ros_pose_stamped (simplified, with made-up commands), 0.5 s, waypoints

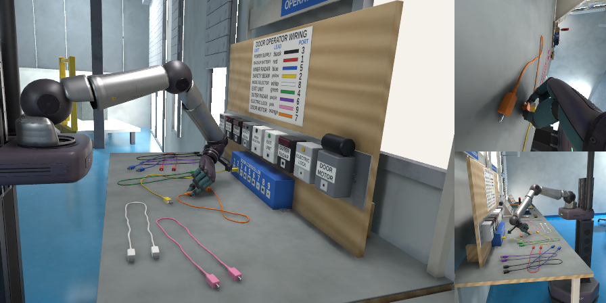R 467 122 14, -72 -10 -68, 14 -99 1, 4, tips 15 32 124, 16 58 125, 6 45 63, -10 42 56, -22 41 51. Base. Camera 227 -926 392, 32 92 -21, 95 -31 6
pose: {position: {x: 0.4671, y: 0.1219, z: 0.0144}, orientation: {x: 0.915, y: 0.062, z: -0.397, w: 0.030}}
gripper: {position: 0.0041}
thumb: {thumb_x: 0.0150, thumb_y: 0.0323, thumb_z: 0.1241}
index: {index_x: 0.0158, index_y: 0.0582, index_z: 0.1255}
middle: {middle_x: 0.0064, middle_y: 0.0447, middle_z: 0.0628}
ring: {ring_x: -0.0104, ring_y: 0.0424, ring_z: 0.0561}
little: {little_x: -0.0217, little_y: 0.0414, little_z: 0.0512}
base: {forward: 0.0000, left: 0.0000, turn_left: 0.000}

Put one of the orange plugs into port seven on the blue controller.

pose: {position: {x: 0.4672, y: 0.1221, z: 0.0146}, orientation: {x: 0.915, y: 0.062, z: -0.397, w: 0.030}}
gripper: {position: 0.0181}
thumb: {thumb_x: 0.0148, thumb_y: 0.0231, thumb_z: 0.1242}
index: {index_x: 0.0148, index_y: 0.0696, index_z: 0.1256}
middle: {middle_x: 0.0064, middle_y: 0.0436, middle_z: 0.0673}
ring: {ring_x: -0.0104, ring_y: 0.0419, ring_z: 0.0597}
little: {little_x: -0.0217, little_y: 0.0399, little_z: 0.0547}
base: {forward: 0.0002, left: 0.0000, turn_left: 0.000}
